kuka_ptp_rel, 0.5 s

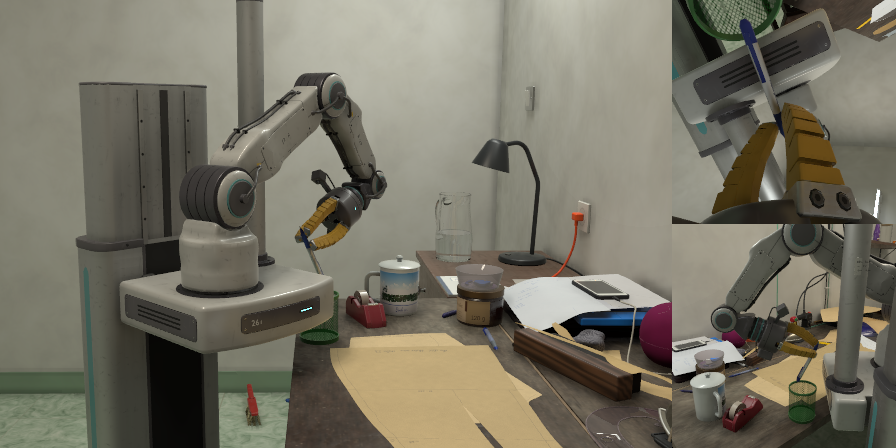R joints -98 53 91 104 10, 25 248 215, 13 -92 -38, 98 7 16, 15. Torso joints 509. Camera 1064 -759 478, -68 72 -16, 72 69 0

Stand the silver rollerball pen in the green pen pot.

PTP_REL {A1 0.00, A2 5.68, A3 -1.40, A4 -4.08, A5 0.02}
GRIP(11.1)
